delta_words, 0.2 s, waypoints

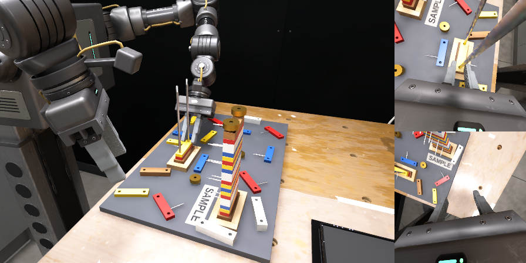R -124 218 313, 29 95 7, 24 0 -97, 60. L -27 369 638, -22 78 -59, -94 0 34, 19. Base. Camera 436, 0 48 88, 100 1 0

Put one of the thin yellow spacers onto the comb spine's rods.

R right 0 L right 0 open 8 B500500500
